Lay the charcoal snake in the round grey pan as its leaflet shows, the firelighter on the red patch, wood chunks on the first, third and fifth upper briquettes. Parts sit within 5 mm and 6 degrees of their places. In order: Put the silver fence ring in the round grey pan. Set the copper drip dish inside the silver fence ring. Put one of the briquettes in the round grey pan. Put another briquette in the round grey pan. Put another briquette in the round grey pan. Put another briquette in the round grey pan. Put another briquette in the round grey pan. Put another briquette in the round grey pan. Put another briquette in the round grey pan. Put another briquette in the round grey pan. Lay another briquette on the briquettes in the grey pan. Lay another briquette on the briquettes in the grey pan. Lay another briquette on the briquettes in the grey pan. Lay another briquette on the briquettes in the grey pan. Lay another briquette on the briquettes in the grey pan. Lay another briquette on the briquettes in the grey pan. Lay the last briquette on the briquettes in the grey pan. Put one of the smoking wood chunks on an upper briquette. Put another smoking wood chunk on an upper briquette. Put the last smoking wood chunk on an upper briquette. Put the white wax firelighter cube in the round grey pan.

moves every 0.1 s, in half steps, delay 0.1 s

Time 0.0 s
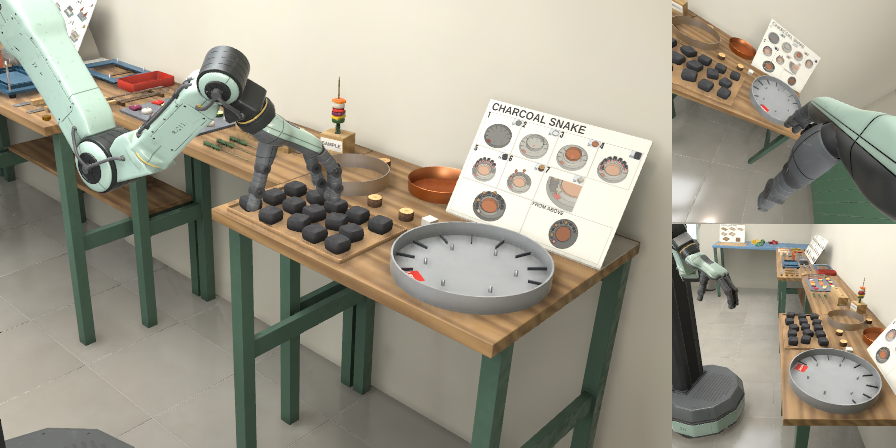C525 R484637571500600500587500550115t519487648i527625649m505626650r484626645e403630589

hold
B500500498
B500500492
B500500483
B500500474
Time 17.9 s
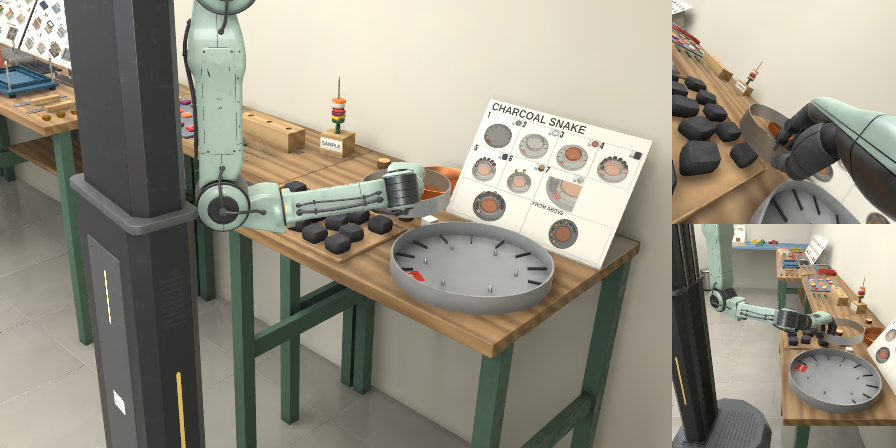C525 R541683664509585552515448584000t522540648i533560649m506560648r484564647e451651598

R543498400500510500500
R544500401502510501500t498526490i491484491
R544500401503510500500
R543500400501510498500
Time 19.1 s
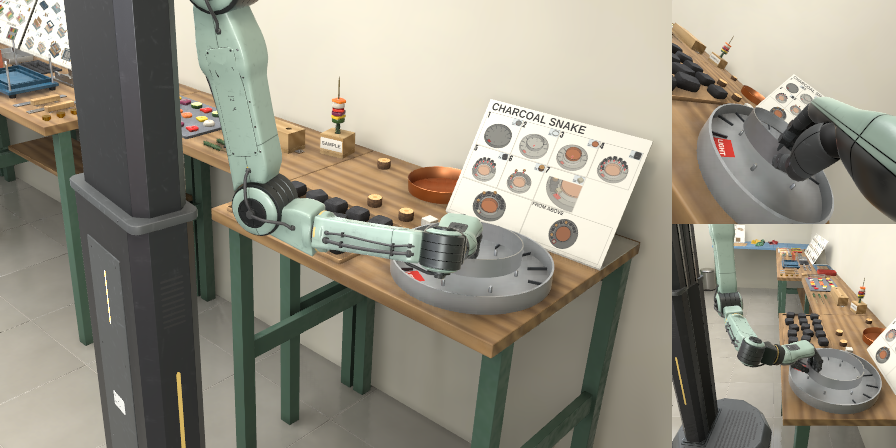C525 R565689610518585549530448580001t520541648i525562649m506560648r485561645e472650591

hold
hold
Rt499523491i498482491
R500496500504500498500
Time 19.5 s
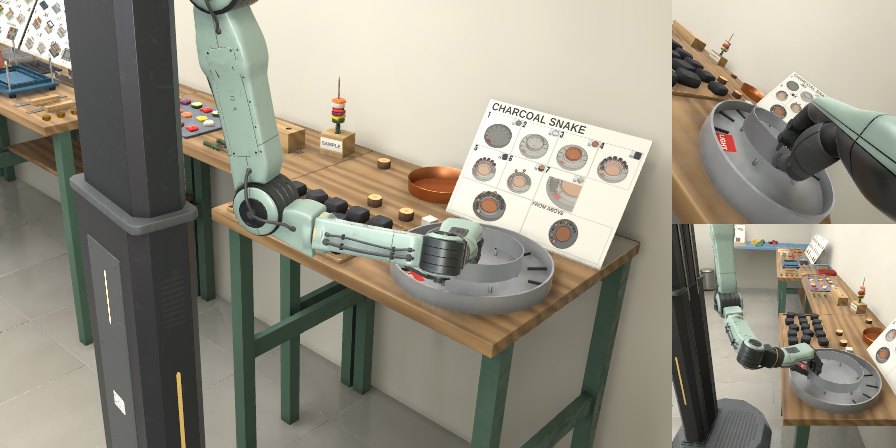C525 R565690610518585549530448580000t521542648i529561649m506560648r484563645e472650591

hold
R498500499508500496500
R497504498512500494500
R497510498512500494500
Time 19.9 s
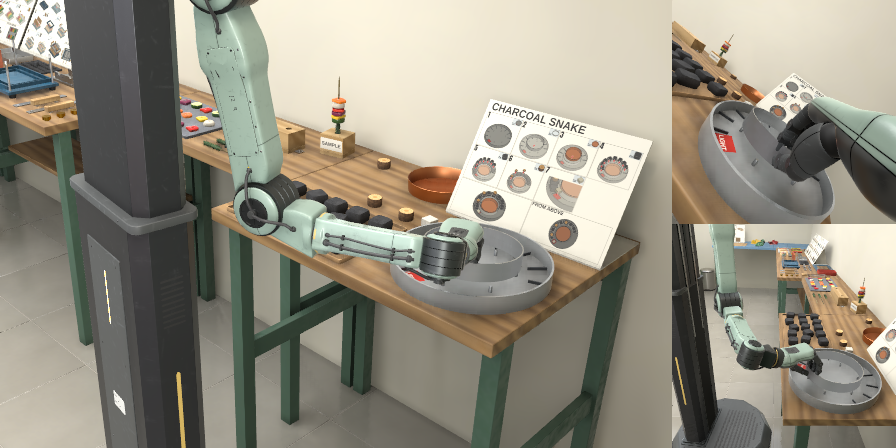C525 R565690610519584550530446579000t521541648i529561649m506560648r484563645e472650590

R498516499
R500518500
R500512500498500499500t499523492i497482492m500496498
R499506502492500501500
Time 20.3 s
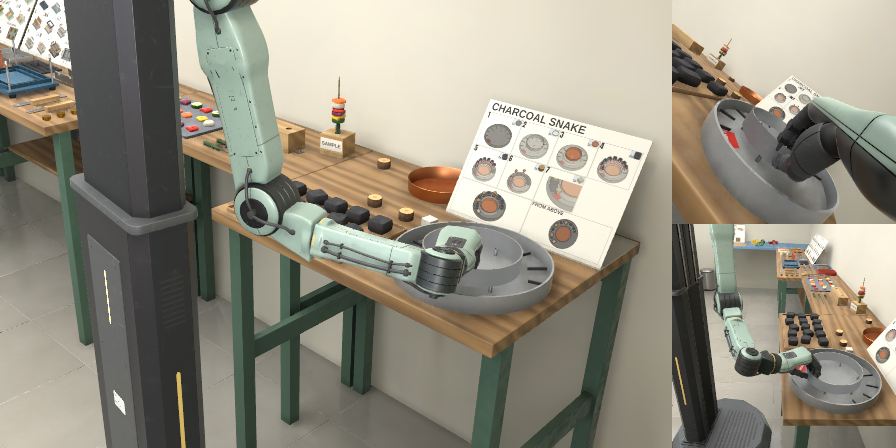C525 R565693610521582554528443577000t521541648i529561649m506560648r484563645e473650590

R499504504484500505500
R499502504479500509500
R501502506473500510500
R502504504473502510500
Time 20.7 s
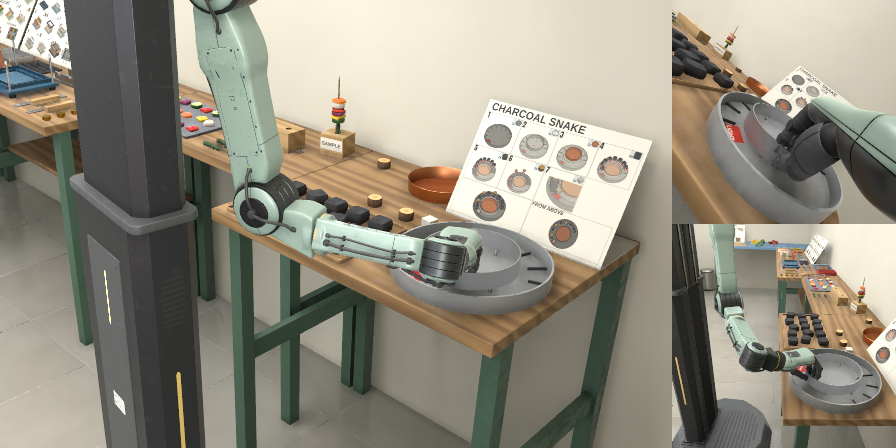C525 R565695610517589543531454583000t521541648i530559649m506559647r484562645e472650591

R502502504479502509500
R502500501485500507500
hold
hold
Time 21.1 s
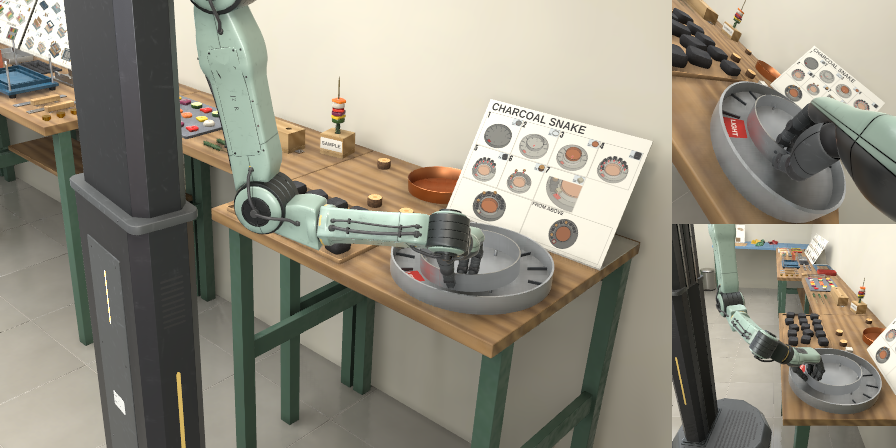C525 R565697611510596526534472590000t521541648i529558648m506558647r484561644e472650593

R498502499499500502500t500518494i497487494m500499499r501498499
Rt500506498i499496498r500499500
R500500500500500500500t500499500i500501500m500501500r500501500
hold
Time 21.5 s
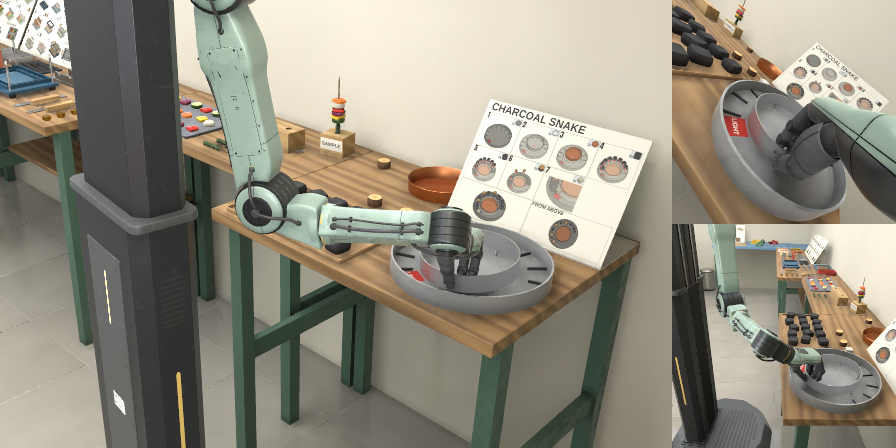C525 R565697611509596526534473590000t521540648i530559648m506558647r484561645e472650593

Ri500501500m500501500r500501500
R500498500t500500499i500501500m500502500r500501500
R500496500t500498500i500503500m500504501r500503500
R500490500t499494500i501510500m500510501r500509500
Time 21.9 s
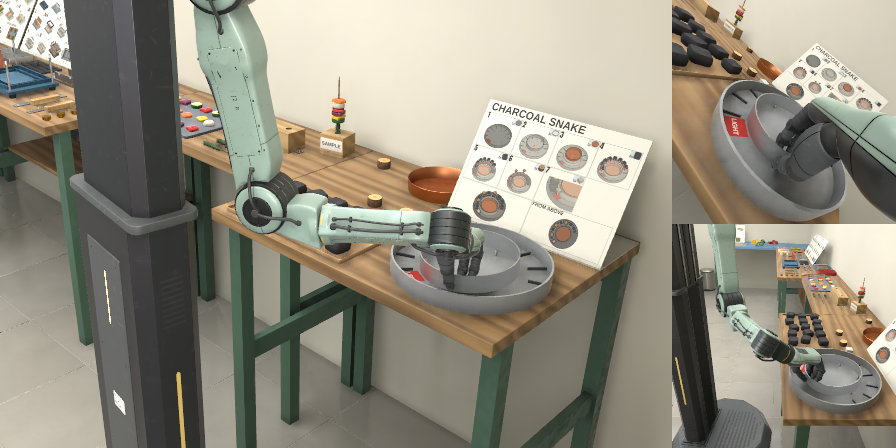C525 R565697611509596526534473590004t521538648i530561649m506561647r484563644e472650593

R499478502t499490500i500515501m500513501r500512500
R498466503t499490500i499517501m500513501r500515501
R497458515t500490500i498515501m500515501r500514501
R495454534499502502500t500490501i498513501m500515502r500514501
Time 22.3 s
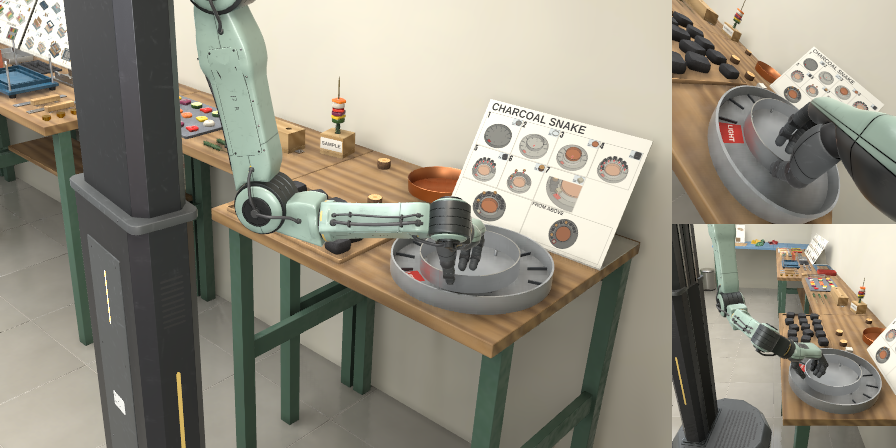C525 R565691611510596526534473590029t520528648i529578649m506575648r484578645e472650593

R492458559497504500500t500489500i498512500m500515501r500512500
R486468581497504500500t500489500i499512500m500513501r500512500
R481480595496504502500t500489500i499512500m500512500r500512500
R479488601496506502500t500489500i500511500m500512500r500512500
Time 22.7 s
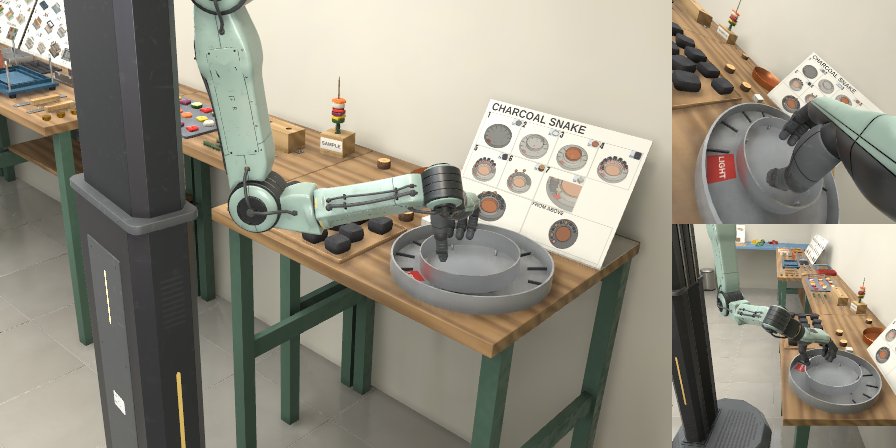C525 R563683626509597523537476590059t520515648i527593650m506593650r484594646e468651596

R478494602497508500500t500489500i500511500m500512500r500511500
R478496602499508502500t500491500i500509500m500510500r500509500
R479498604498508503500t500495500
R479500604496508502500t500499500
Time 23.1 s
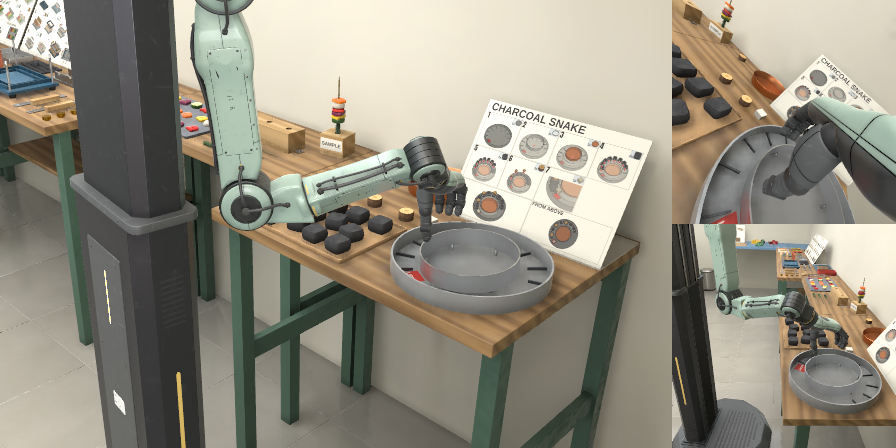C525 R558681648508598518542480588085t519503649i527607650m506607650r484607646e462651599

R481500605496508502500t500501500
R483498606496508502500t500502500
R485498605496510502500
R488498605496510502500
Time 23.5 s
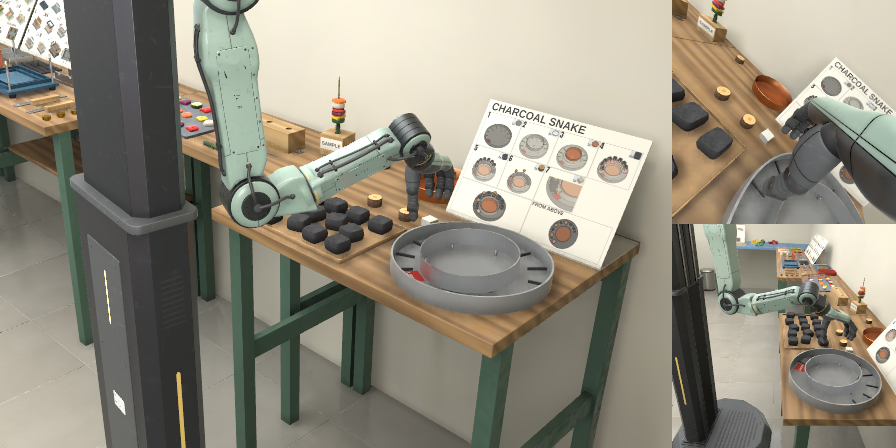C525 R554681671507599513549485586086t519503649i527608650m506608650r484608646e463651601

R493498606496508502500
R500498606498508503500
R506498608498508503500
R510500606496508502500
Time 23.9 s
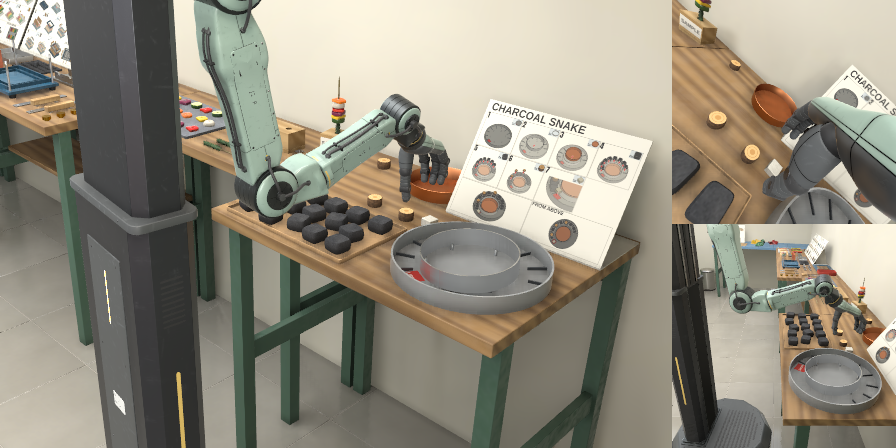C525 R553681695505600509555490583085t519504649i527608650m506608650r484608646e470650609

R518498605496508502500
R525498602498508503500
R533498601498508503500
R540498598496508502500
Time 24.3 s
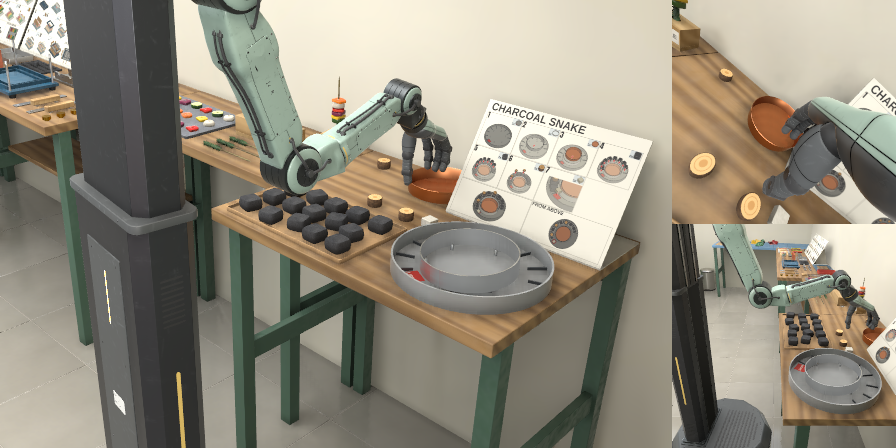C525 R558681720502600504561495579085t519504649i527608650m506608650r484608646e485642629

R546498593496506502500
R548502584499504502500
R545506567500504500500
R536512549
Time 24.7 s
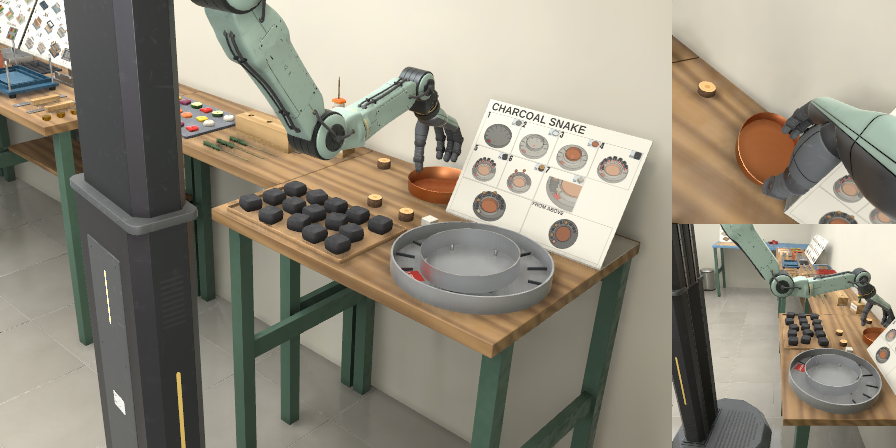C525 R567681737500600501564499577085t519504649i527608650m506609650r484608646e494633643

R525516530501502498500
R514518515
hold
hold
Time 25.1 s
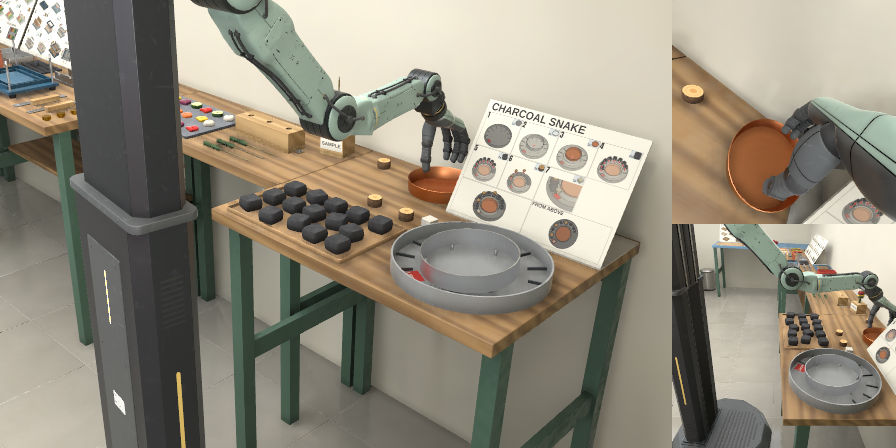C525 R571684743500600501565499576085t519504649i527608650m506609650r484608646e499625650

R501500498
hold
R498502499
R490500490500502500500
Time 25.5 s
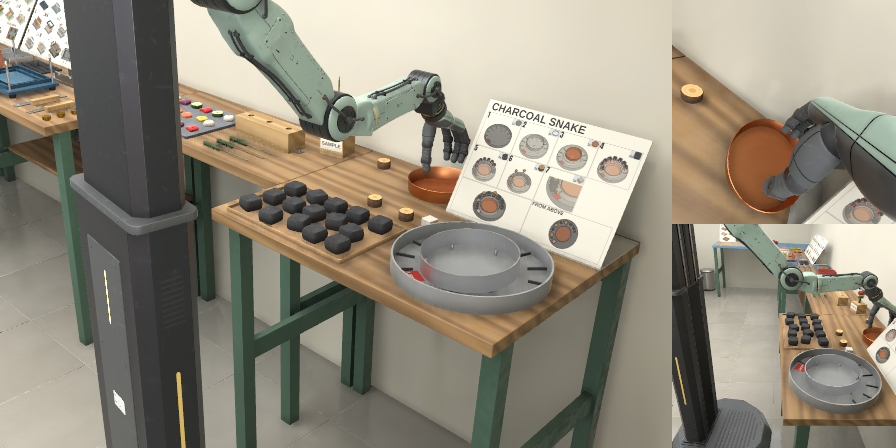C525 R571684743501600502565498576085t519504649i527608650m506609650r484608646e499626650

R478500476
R463500459500504500500
R454500444499506502500
R450500429499508502500
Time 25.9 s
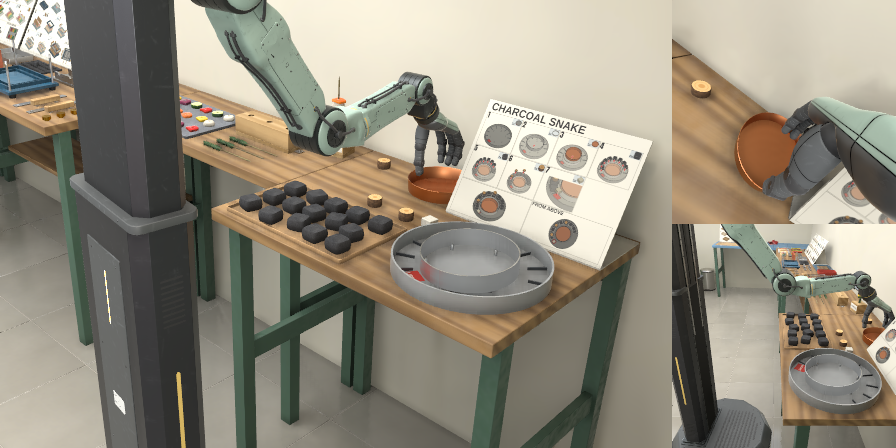C525 R564684735501600502567498574085t519504649i527608650m506609650r484608646e492634642

R451500418499510502500
R455502408499510502500
R462502403499512502500
R471502400497514500500
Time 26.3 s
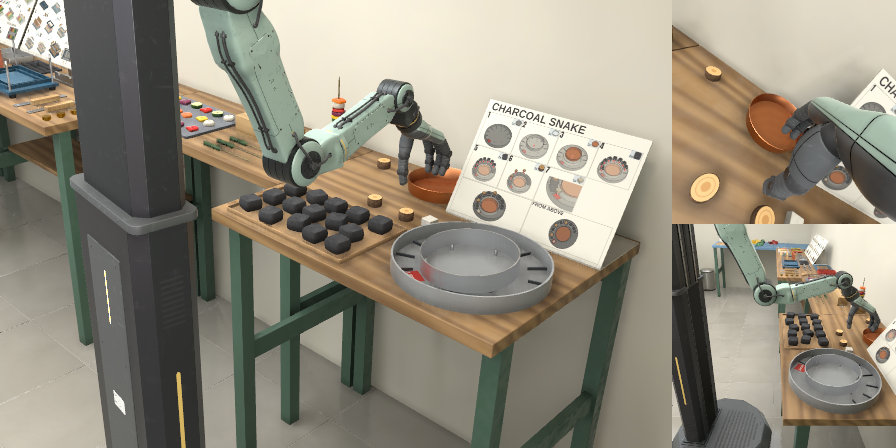C525 R554684715501600502573498568085t519504649i527608650m506609650r484608646e479645626

R479502399496514502500
R489502399498514503500
R495502398499516502500
R503502396497516500500
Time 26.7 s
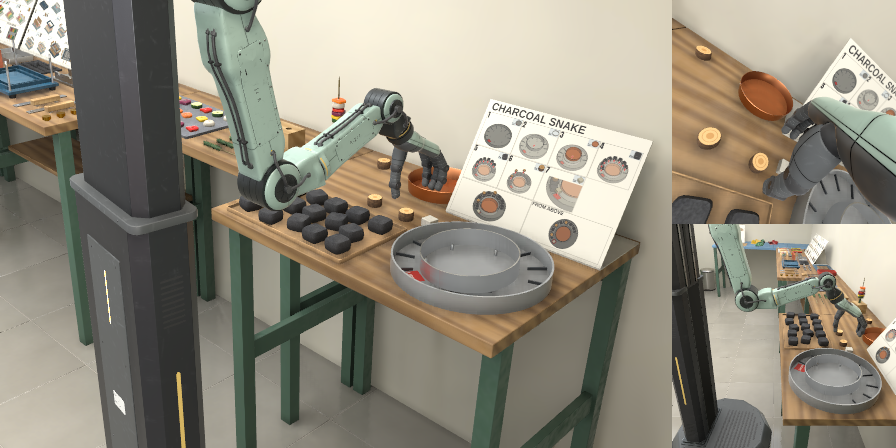C525 R550684695501600502579498561085t519504649i527608650m506609650r484608646e471649615

R509502395497516500500
R513502396497514500500
R515500397497514500500
R517500398497514500500
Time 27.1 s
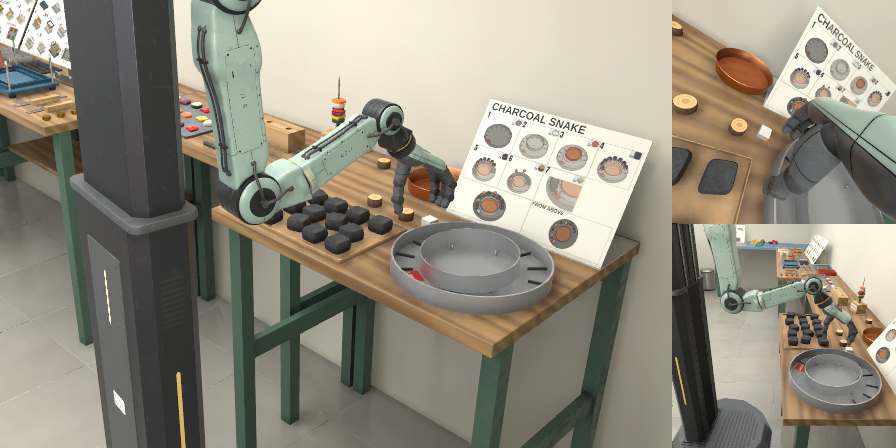C525 R553684670501600501586499550085t519504649i527608650m506609650r484608646e461651602

R519502398497514500500
R521502396497514500500
R519502398497514500500
R519502402499512502500
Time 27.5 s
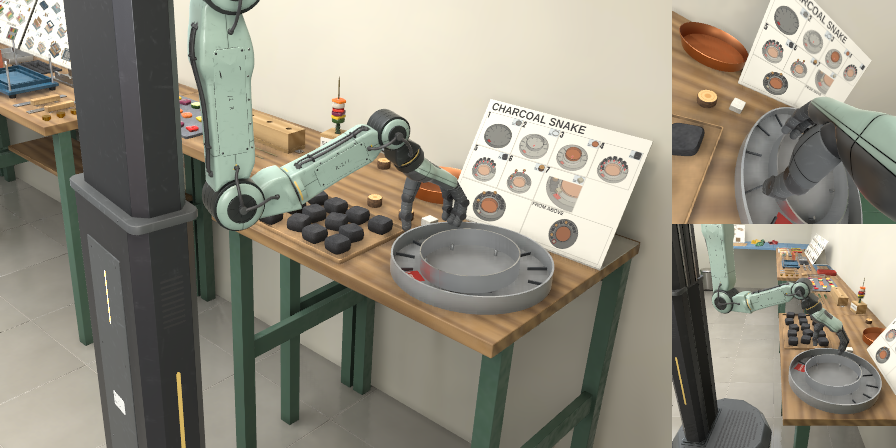C525 R557684647500600501591499541085t519504649i527608650m506609650r484608646e455652598

R517504408497510500500
R515506422497508500500
R509510440497506500500
R505516462
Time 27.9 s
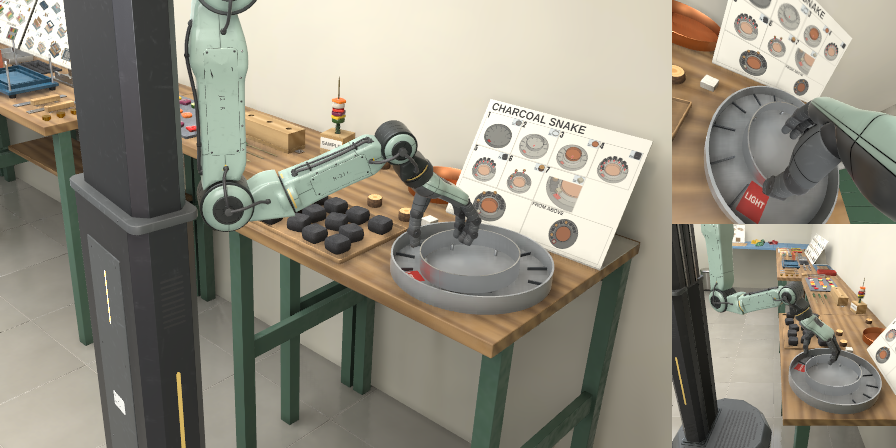C525 R559686630500600501594500535085t519504649i527608650m506609650r484608646e452652597

R502516480498502499500
R501510491
hold
hold
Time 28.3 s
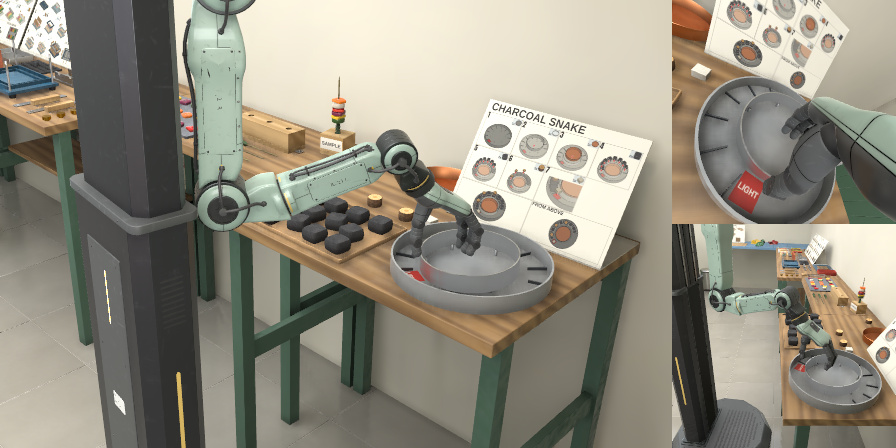C525 R560688627500600500594500535085t519504649i527608650m506609650r484608646e451651597

hold
R501516498
R503534500
R503540500
R504534501
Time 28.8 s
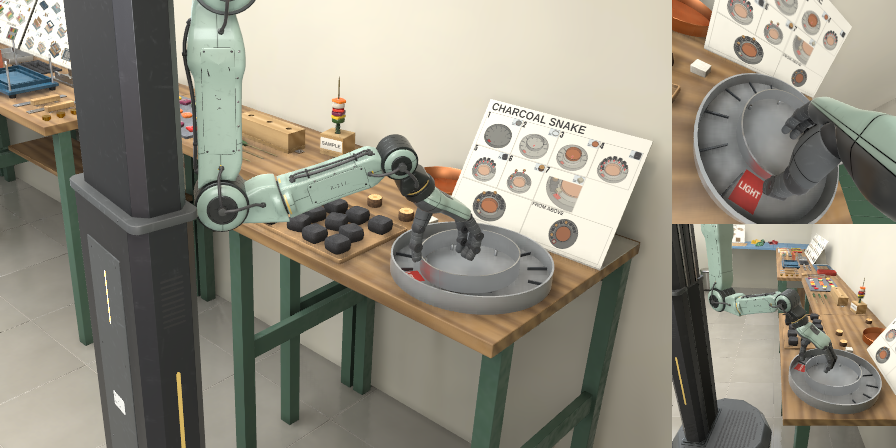C525 R560693627500600500594500535085t519504649i527608650m506609650r484608646e450651597

R506524502
R509514504
R509506504
R508502503
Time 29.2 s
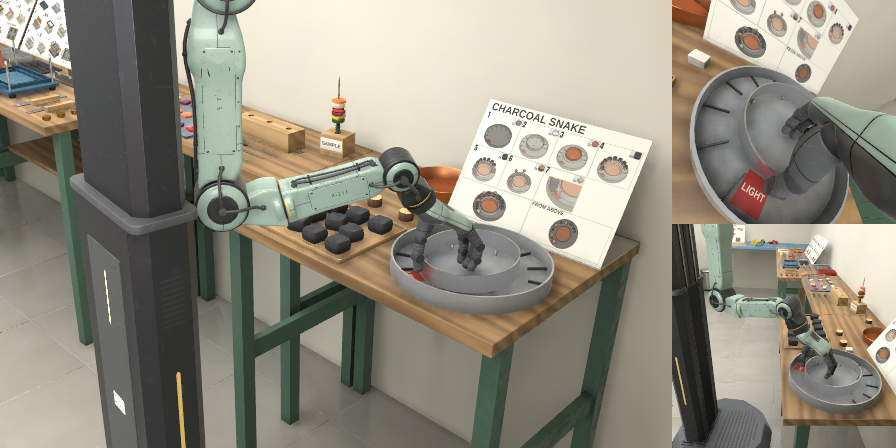C525 R561698627500600500594500535085t519504649i527608650m506609650r484608646e451651597

R506500502
R506500502
R506500502
R506500502t500503500
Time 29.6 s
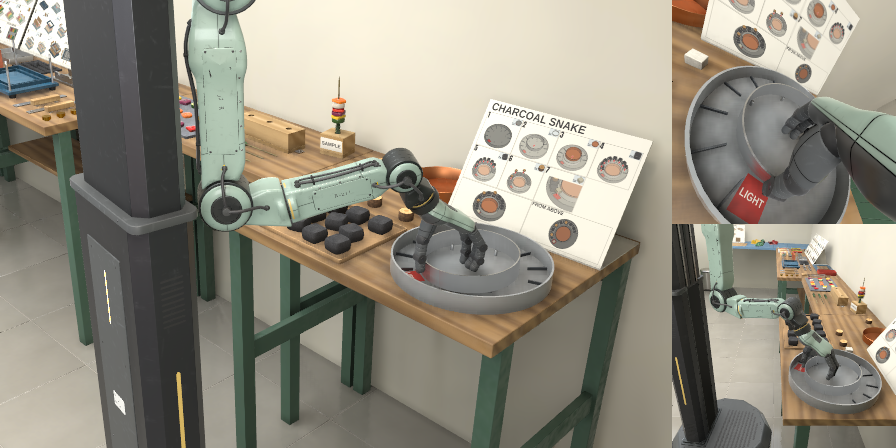C525 R563698628500600500594500535088t519502648i527608650m506609650r484608646e452652598

Rt500504501
Rt500505501
R496498499t500505501
R492496497t500504500
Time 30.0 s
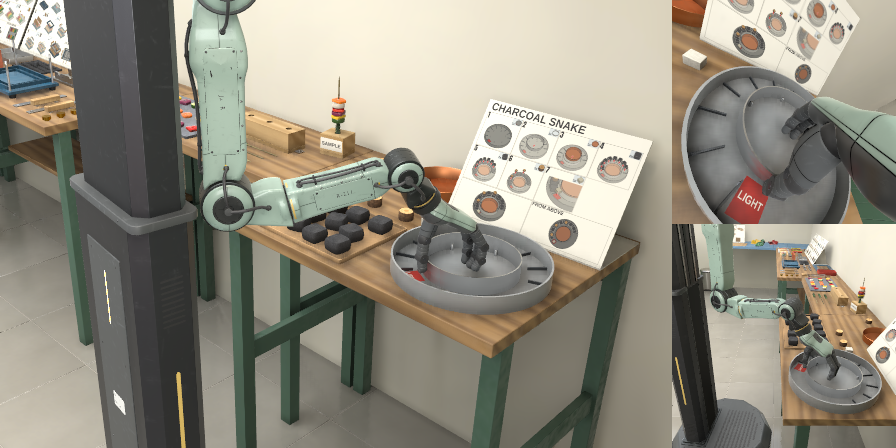C525 R564698628500600500594500535086t519503649i527608650m506609650r484608646e453652598

R494498498
Rt500500499
Rt500498500
hold
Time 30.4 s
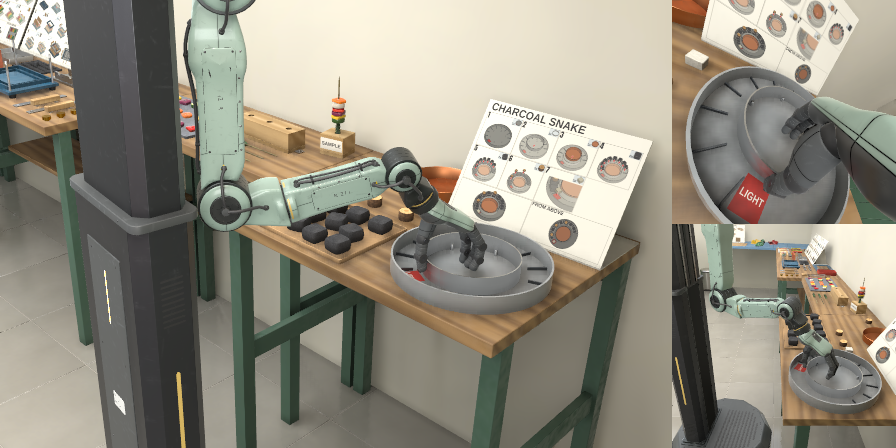C525 R562697628500600500594500535083t520506649i527608650m506609650r484608646e452652597

R500496500t500498500
R498482499
R500468500
R501458506
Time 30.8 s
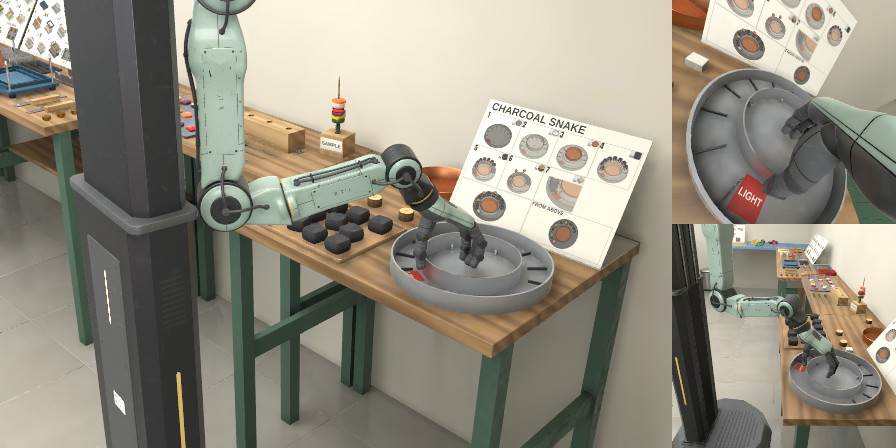C525 R562695628500600500594500535085t519504649i527608650m506609650r484608646e452652597

R497456515
R494460535499496502500
R492468559500494500500
R487478582500492500500
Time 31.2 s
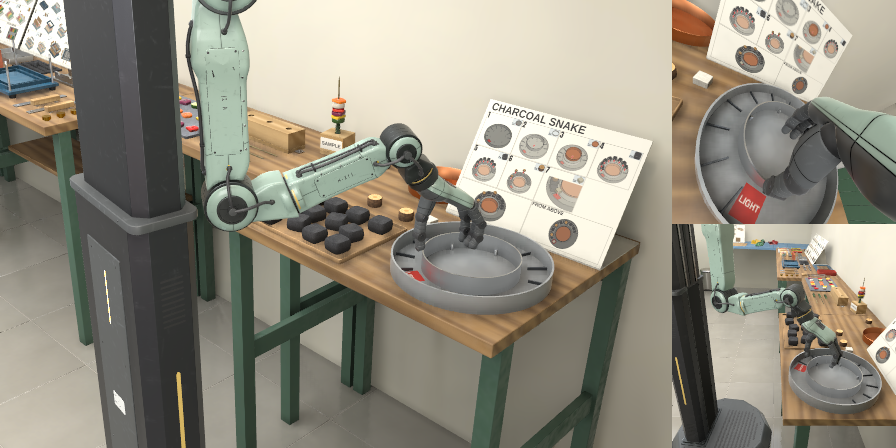C525 R561685635500600500593500537085t519504649i527608650m506609650r484608646e455652598

R482488596500490500500
R479494601500488500500
R478498602502486501500
R478500602502486501500
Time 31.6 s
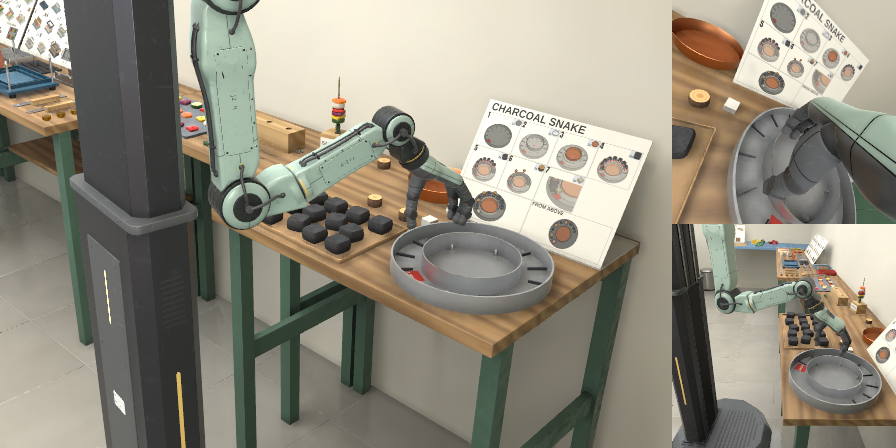C525 R557683655501600499590500543085t519504649i527608650m506609650r484608646e458652600

R479500604502486501500
R482500603502486501500
R484500604503484500500
R488500605503484500500
